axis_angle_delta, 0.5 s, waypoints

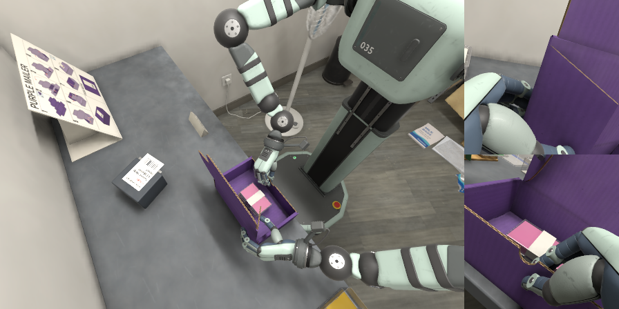R 392 16 832, 5 43 -90, 98 15 12, 0, tips 14 35 104, 18 44 106, 7 43 104, -11 40 102. L 533 117 917, 1 -94 -35, -100 -1 1, 44, tips 12 -8 104, 18 -66 106, 3 -64 105, -11 -65 102. Base. Camera 651 198 1510, -27 -42 -86, -85 53 0

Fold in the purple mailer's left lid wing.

right position: -0.2 0.0 -0.6; rotation: -0.80 0.56 0.22 0.6; thumb: 0.3 3.8 -2.6; index: -0.3 -2.6 -1.6; middle: -0.3 -0.9 -0.6; ring: 0.2 -0.8 -0.4
left position: 1.0 -1.2 -0.1; rotation: 0.13 0.01 0.99 0.2; gripper: 3.6; thumb: 0.1 0.1 0.0; index: 0.0 1.1 0.0; middle: 0.0 0.9 0.0; ring: 0.0 0.9 0.0
base: 0.0 0.0 0.0
